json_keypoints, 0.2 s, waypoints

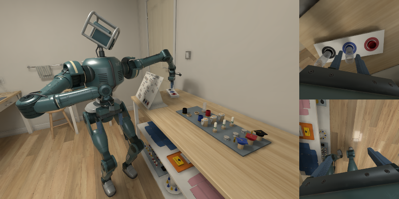R 379 -173 108, 0 0 -100, 0 -100 0, 110. L 81 737 86, 0 0 -100, 44 -90 0, 40. Base. Camera 986 -440 484, -69 63 -34, 69 73 -5
{"right": {"points": [378.7, -172.8, 228.2, 378.7, -107.9, 108.1, 378.6, -237.9, 108.2]}, "left": {"points": [81.3, 737.8, 206.2, 94.5, 710.7, 86.3, 68.0, 764.0, 86.1]}, "base": [0.0, 0.0, 0.000]}

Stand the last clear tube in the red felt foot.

{"right": {"points": [378.7, -173.2, 228.0, 378.7, -108.2, 108.0, 378.7, -238.2, 108.0]}, "left": {"points": [85.8, 735.8, 239.2, 99.1, 708.6, 119.3, 72.7, 762.0, 119.1]}}
